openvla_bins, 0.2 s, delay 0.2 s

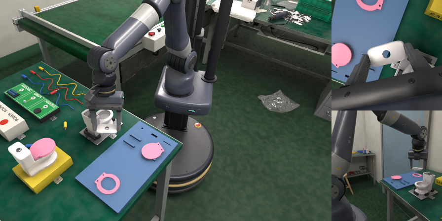R -196 53 776, -6 89 45, -100 -3 -6, 67. Base. Camera 1513, 6 -72 -69

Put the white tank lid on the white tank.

109 107 135 116 159 159 136 128 128 128
